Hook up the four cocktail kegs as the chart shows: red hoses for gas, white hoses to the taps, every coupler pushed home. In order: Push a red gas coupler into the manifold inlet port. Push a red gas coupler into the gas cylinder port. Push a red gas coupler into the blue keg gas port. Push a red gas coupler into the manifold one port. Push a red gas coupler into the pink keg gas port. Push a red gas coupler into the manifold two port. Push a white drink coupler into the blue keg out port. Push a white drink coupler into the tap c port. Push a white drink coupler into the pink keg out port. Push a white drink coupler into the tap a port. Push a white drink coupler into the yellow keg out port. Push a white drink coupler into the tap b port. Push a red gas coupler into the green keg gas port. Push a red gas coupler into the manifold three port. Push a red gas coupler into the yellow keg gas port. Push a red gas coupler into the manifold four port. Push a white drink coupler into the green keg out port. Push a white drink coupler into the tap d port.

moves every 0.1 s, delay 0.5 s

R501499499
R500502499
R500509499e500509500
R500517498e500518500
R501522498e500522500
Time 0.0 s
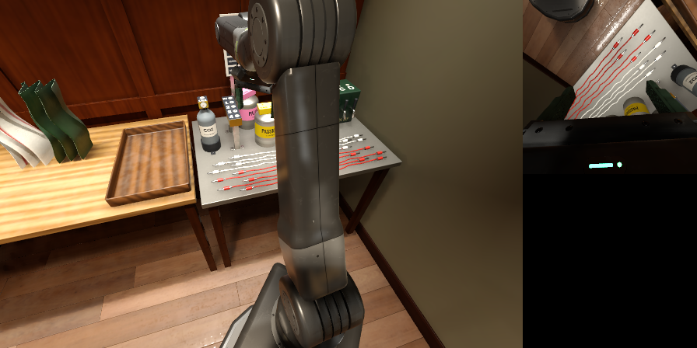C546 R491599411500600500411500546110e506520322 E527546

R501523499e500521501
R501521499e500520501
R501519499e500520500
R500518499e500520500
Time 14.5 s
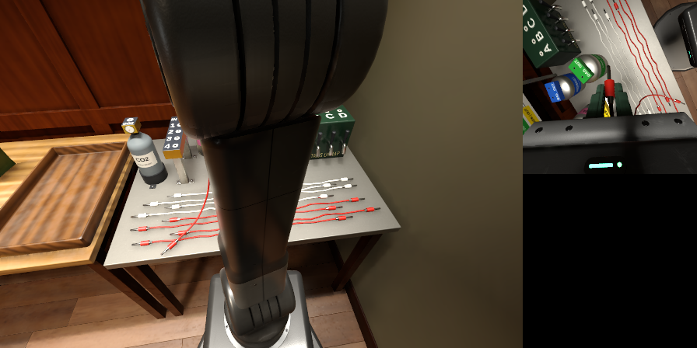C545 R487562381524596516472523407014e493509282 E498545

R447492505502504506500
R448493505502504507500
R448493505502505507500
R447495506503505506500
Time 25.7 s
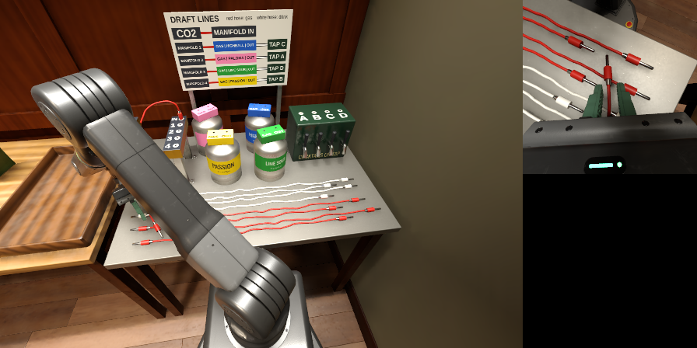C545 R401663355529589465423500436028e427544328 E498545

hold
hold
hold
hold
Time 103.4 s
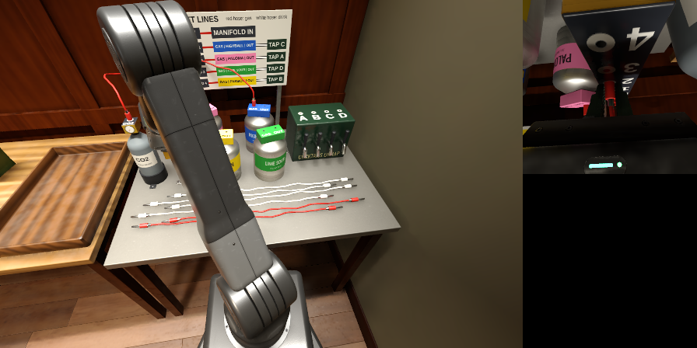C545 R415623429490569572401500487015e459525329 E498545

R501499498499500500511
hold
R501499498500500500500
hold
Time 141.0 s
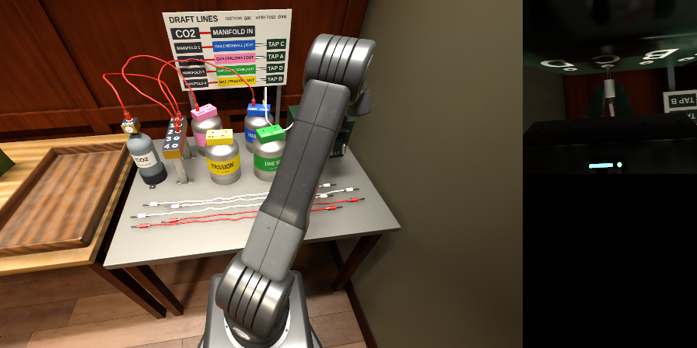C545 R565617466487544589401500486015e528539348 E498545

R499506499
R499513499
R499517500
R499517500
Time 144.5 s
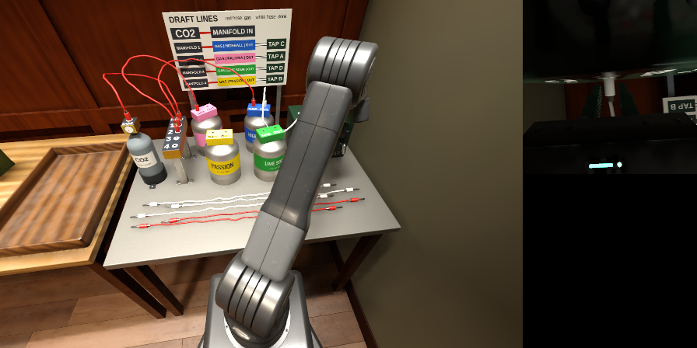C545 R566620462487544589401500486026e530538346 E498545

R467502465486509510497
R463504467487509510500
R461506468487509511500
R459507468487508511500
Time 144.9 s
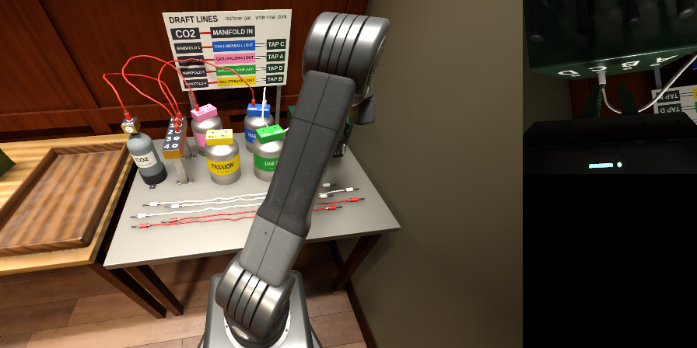C545 R560615445489551586401491493026e523527334 E498545

R457508469487508510500
R455509470487509510500
R455510472487509511500
R455511474487508511500
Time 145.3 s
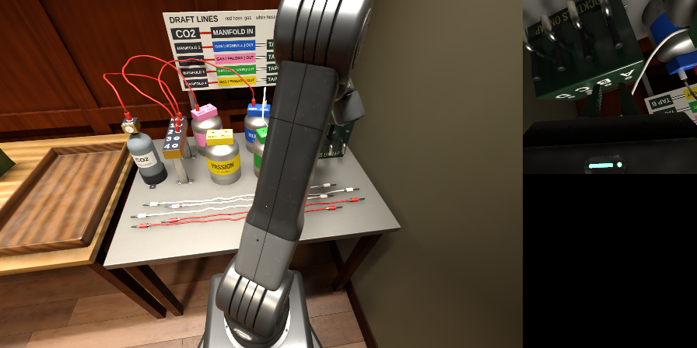C545 R545617430491565575404475509026e511519324 E498545

R454512475487508511500
R452512476487509511500
R452512477487509511500
R452513479487509511500
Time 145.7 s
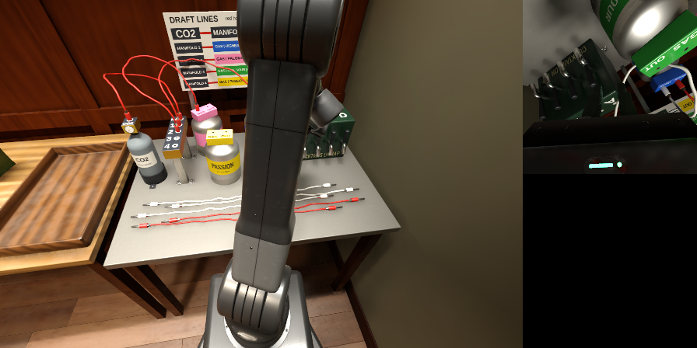C545 R526621417488577563411464528023e501515316 E498545

R452514480487508511500
R452514481487508511500
R451514482487509511500
R451515483487509511500
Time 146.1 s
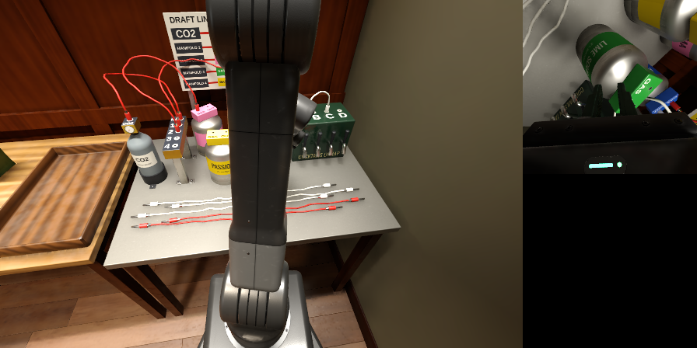C545 R505627407483586549422458547023e495513312 E498545

R451515484487508511500
R451515484488508511500
R450515484488509511500
R450515484487509512500
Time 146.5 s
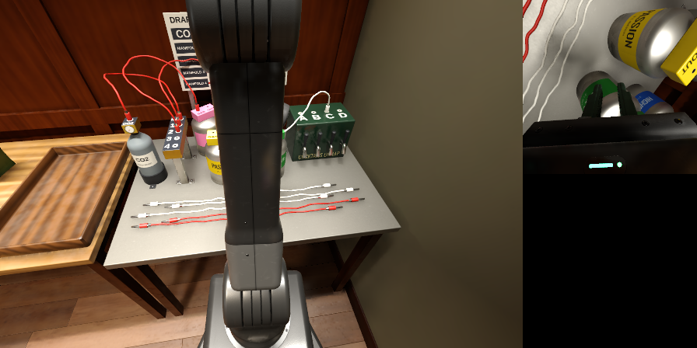C545 R486632399475590536435457563023e491513313 E498545

R451515485487508512500
R452515486487508511500
R452515486487509511500
R453515487488509512500
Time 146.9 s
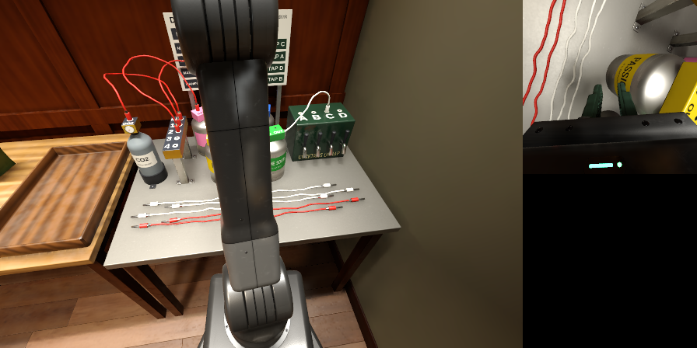C545 R465639392465591522451462578023e485515317 E498545

R454516488488509512500
R454516490488509512500
R455515492488509512500
R459516493487509512500
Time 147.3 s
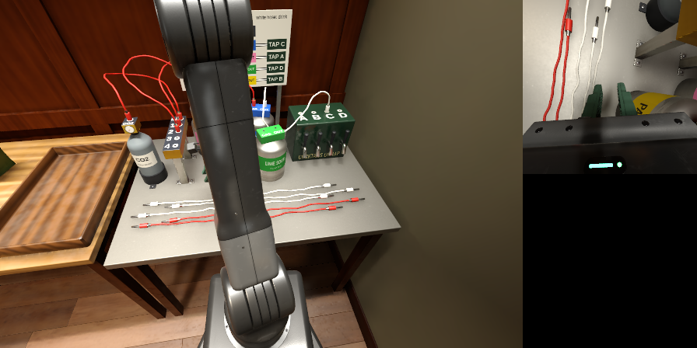C545 R440647384451587508470474592023e476519326 E498545

R462516494488508511500
R465518496492505507500
R470518498497502504500
R482511499
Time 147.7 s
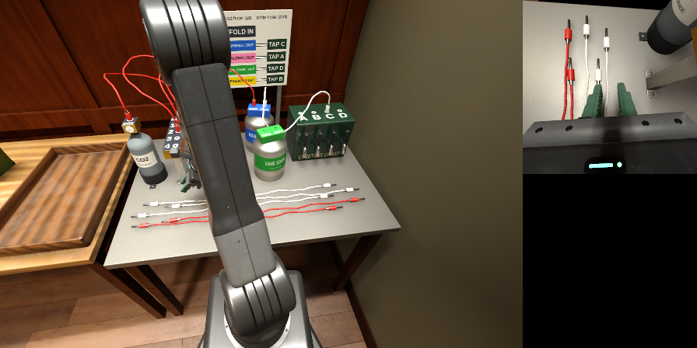C545 R420655380438578500486488598023e468526335 E498545

R495503500500501501500
hold
hold
hold
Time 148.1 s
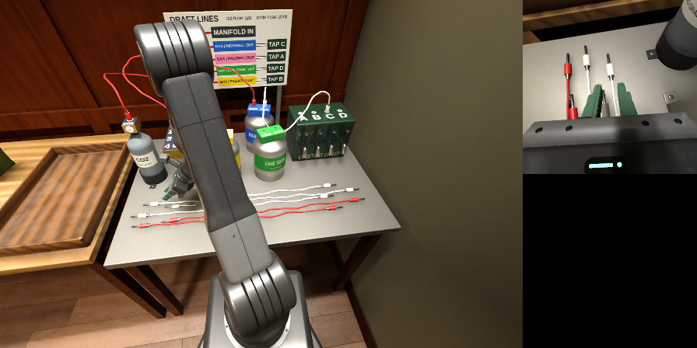C545 R404663377430571496494500600023e459535344 E498545

hold
R502499499
hold
hold
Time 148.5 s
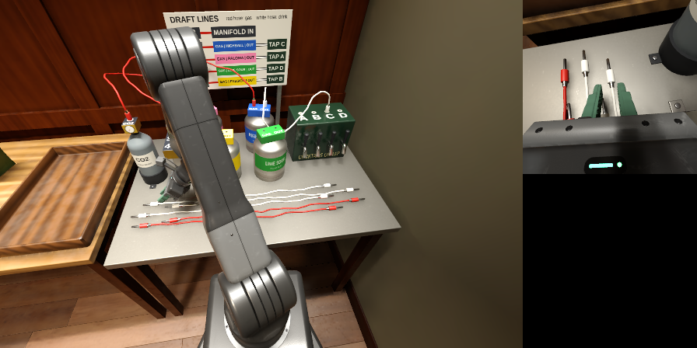C545 R403664378429571496495500600023e458536345 E498545

R501499500
hold
R501499499
R495503498
R484511498501501500500
R480516498
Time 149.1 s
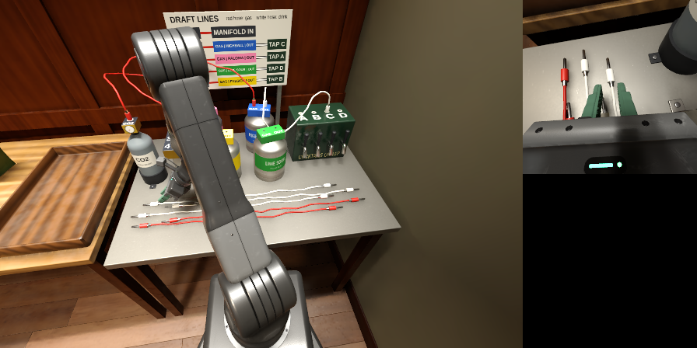C545 R403664378429571496495500600023e458535345 E498545

R483515498500501500500
R489513499500502501500
R493511499
R496507499
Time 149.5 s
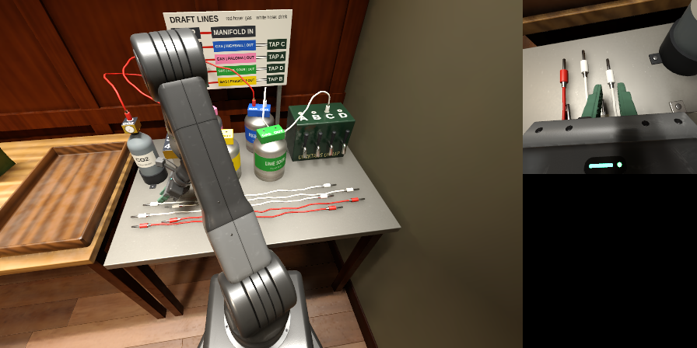C545 R400666377429571497496500600023e455537346 E498545

hold
hold
R500499499500500500477
hold
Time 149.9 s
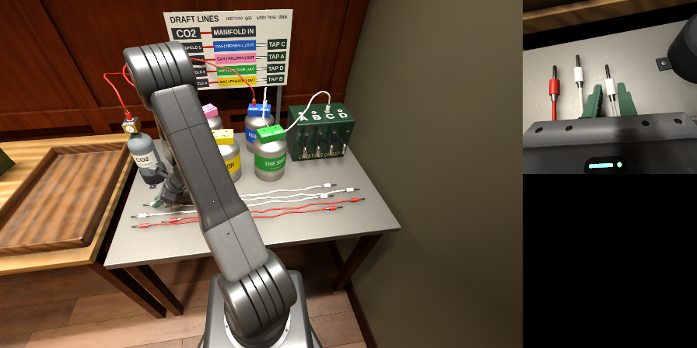C545 R394673377429571499498500600023e450543349 E498545

hold
R501499500
hold
hold
hold
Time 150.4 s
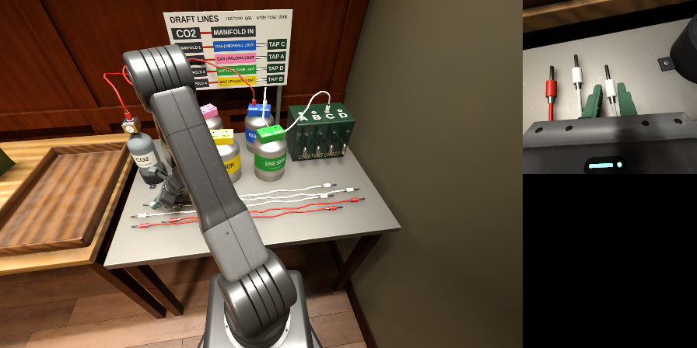C545 R393674377429571499498500600023e450543349 E498545

hold
R502484499
R504468499
R509456498
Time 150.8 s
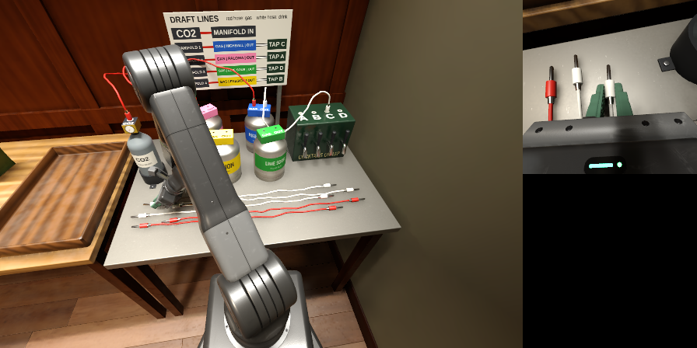C545 R393674377429571499498500600015e450543349 E498545

R512452499
R515449500502498499500
R517449500503496497500
R519450500504496496500
R521451502505496496500
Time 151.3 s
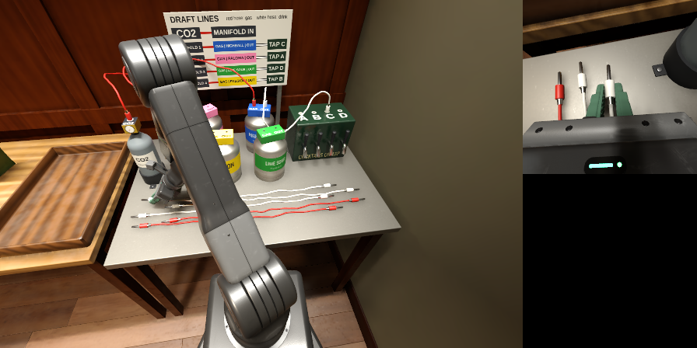C545 R395662377429570499498500600015e455535341 E498545

R523452502505495496500
R524452503505495496500
R525453504505495495500
R526454505505495495500
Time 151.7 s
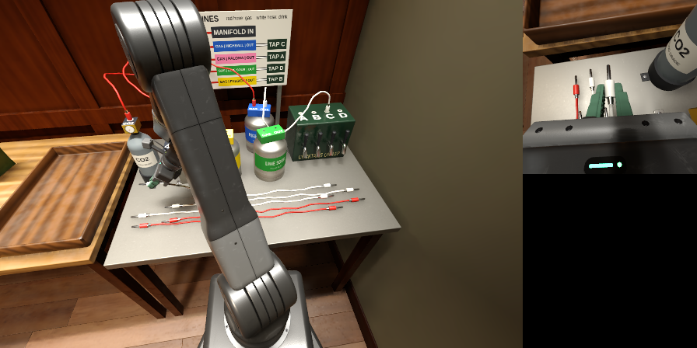C545 R402640377432573499494496600015e466522326 E498545

R529456507506494495500
R532458509507493494500
R535462512508492493500
R538466517509491492500
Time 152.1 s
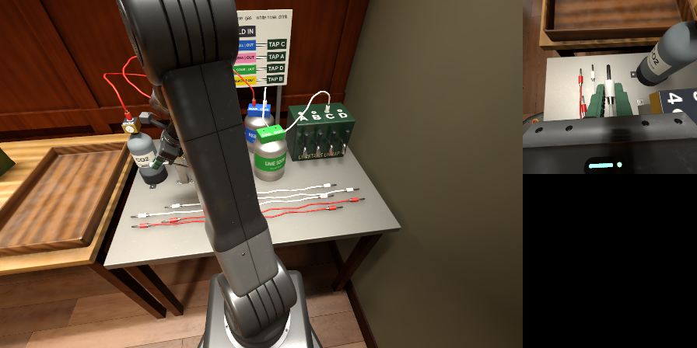C545 R413618379437577500486489598015e476514311 E498545

R541473521510490491500
R543480524510490491500
R543485526511489491500
R543488526512489490500
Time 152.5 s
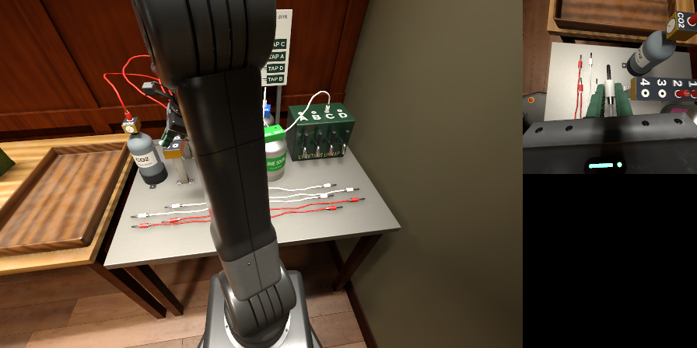C545 R427600383444583502474480595015e484511301 E498545

R543489526512489490500
R543489525511489490500
R542488524511489490500
R540488524512489490500
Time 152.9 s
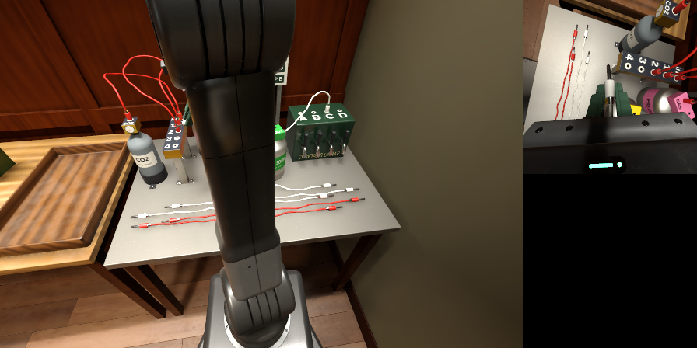C545 R445590393454589508457471585015e487511301 E498545

R538489524512489490500
R534490525512489490500
R529492526512489490500
R524494527512489490500
